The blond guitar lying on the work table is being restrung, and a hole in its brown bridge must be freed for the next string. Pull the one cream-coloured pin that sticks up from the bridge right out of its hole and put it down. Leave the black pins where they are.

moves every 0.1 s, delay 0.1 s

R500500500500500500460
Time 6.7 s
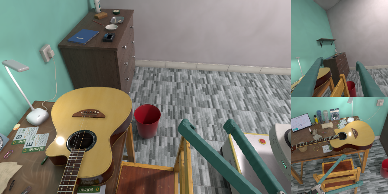C544 R551622344466507594588537530190e641512300

R495500503500501500460
R487501507500502499460
R474502513500505499500
R461502518500507499460
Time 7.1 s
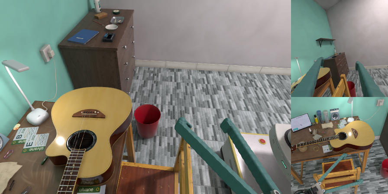C544 R545622346470508595590536526177e636514302

R453504522500507498460
R452503524500506498460
R451504524500505498460
R451504524500505499460
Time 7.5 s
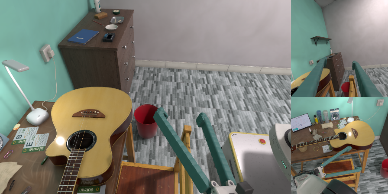C544 R528624355481510598593534515146e623520305

R451504524500504499460
R451505523501503499460
R451505523501503499460
R451506523501503499460
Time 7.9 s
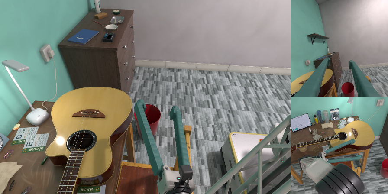C544 R507626365491512599595531505110e605531310

R451505524500502499460
R451506523500502499460
R451507523500502499460
R451509523501502499460
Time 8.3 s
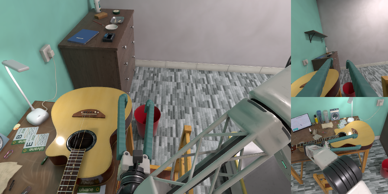C544 R487628375499514599596529497074e589544316

R451509523501501499460
R451510522501501499460
R452510522501500499460
R452513522501500498500
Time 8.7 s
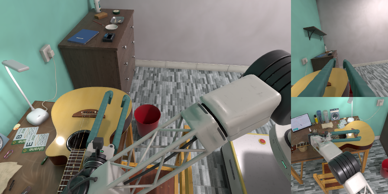C544 R466632385506516599596527490038e573562322

R454515521501500498500
R457518519501500497500
R462518517501499496500
R469522514502498494500
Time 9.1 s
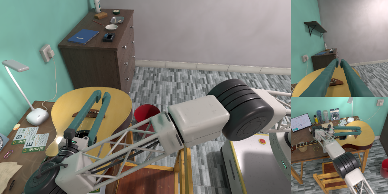C544 R448639394511518598596522485011e558587327

R474525511502498492500
R482523507503498492500
R491516502503498493500
R497507499
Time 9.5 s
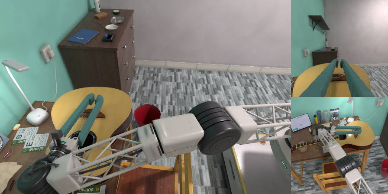C544 R439649398512517598598510486011e548613330

hold
hold
hold
R502506498500500499500
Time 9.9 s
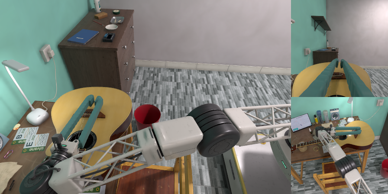C544 R438649398511515598599510487011e549612329

R503512496
R503515496
R502512498
R501510500
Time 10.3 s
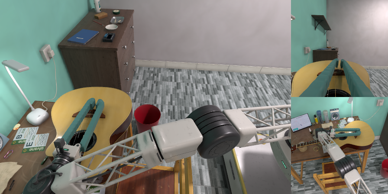C544 R439654397511515598599509487011e549613328

R501508500
R500506500
R500505500
hold
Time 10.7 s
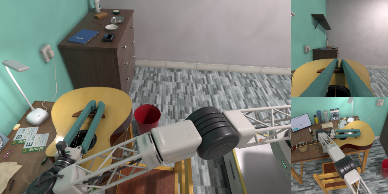C544 R440657397512515598599509487011e548615328

R500503500500499500489
hold
R500503501499500500500
hold
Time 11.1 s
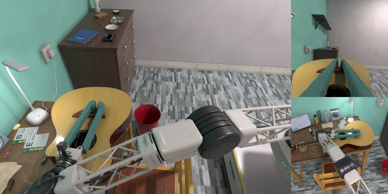C544 R440657397511514598599509488010e549613328

hold
hold
hold
hold
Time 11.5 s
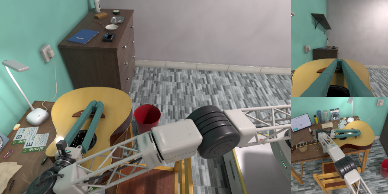C544 R440657397511515598599509487000e549613328

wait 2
R500498500
R500492500
R500484500
R500478500
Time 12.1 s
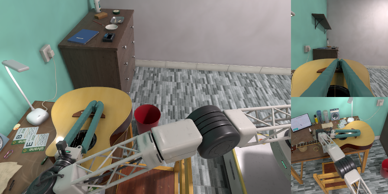C544 R440657397511515598599508488000e549613328

R500477500
R500484500
hold
R500498500
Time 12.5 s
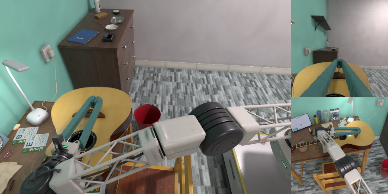C544 R440648397511516598599509487000e550609328

R500500500501500500500
hold
R499500499
R494497494499497499500
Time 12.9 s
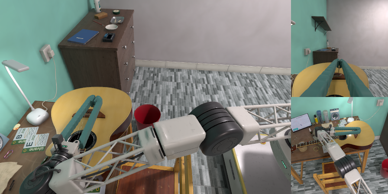C544 R439648397511515598599509488000e549610328

R487494488498493498500
R476491478496488498500
R467492469495484497500
R463492464494482496500
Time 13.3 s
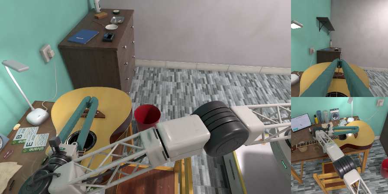C544 R432645390501518598600506498000e553603324

R461494463493481496500
R461494464493481496500
R460496462493480496500
R460497462493480496500
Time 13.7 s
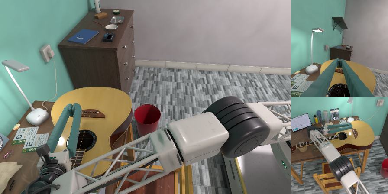C544 R418643377481525595598501520000e557594320

R461499463493480496500
R461499463493480496500
R461500462493480496500
R461502462493480496500
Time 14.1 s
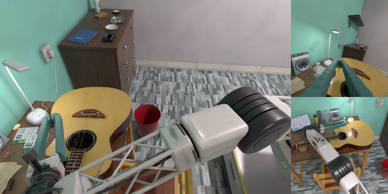C544 R399643359456534583588497547000e563582317

R461504463493480496500
R460506463493480496500
R461508463493480496500
R463515465493479496500
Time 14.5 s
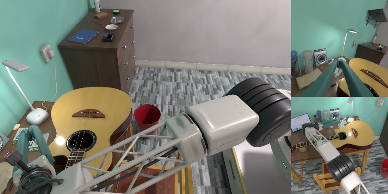C544 R383645344440544567573497568000e565578319

R467521469493480496500
R478523479494484497500
R490521490496489498500
R498512497497493499500
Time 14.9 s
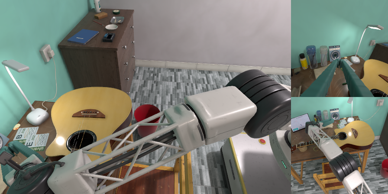C544 R371653333429551548556499583000e566573324

R500504500
hold
hold
hold
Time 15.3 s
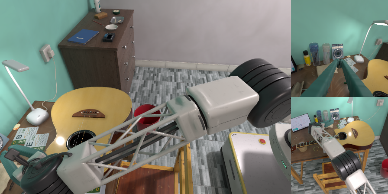C544 R371655332427553544552500586000e566571326

hold
R500510501
R500521501
R499537501
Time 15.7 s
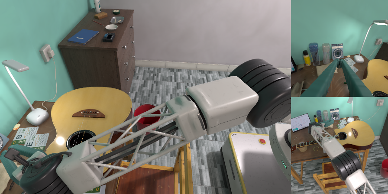C544 R371658332427553544552500585000e566572326

R500544500
R500542500
R500530500
R500519500500500499500
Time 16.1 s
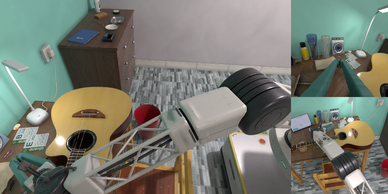C544 R371674332427552544552500585000e563578325

R500512500
hold
hold
R501501500500500500516
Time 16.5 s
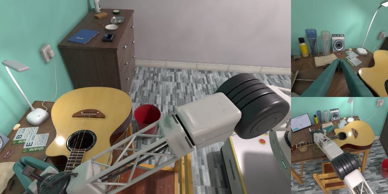C544 R371678332428553544552500585000e562580324

hold
hold
R500501500
hold
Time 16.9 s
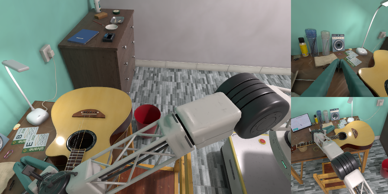C544 R371679332428553544552500585005e562580325

hold
R500498500500500500518
R500490500
R502479499
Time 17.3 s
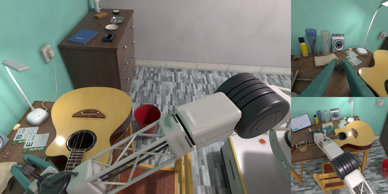C544 R371679332428553544552500585027e562580325

R506463497
R511452494
R516447491
R519451488
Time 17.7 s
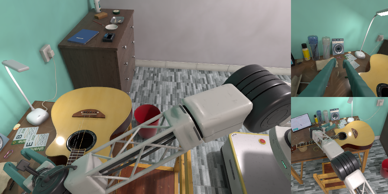C544 R374662330427553544552500585039e568568324

R517462490
R512475493
R506489497
R502496499
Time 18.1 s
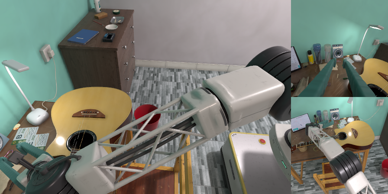C544 R380648326428553544552500586039e574560323

hold
hold
hold
hold
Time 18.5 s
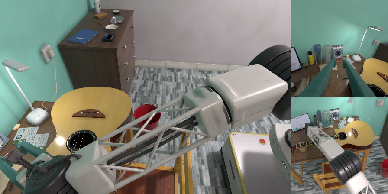C544 R380648327428553544552500585039e573560323

hold
hold
hold
hold
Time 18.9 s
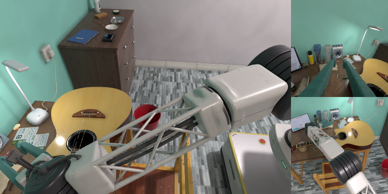C544 R380648326428553544552500585039e573560323

hold
hold
hold
hold
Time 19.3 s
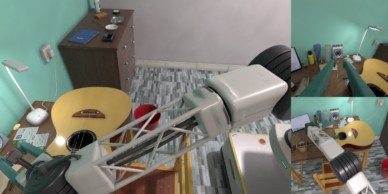C544 R380648326428553544552500585039e573560323

done
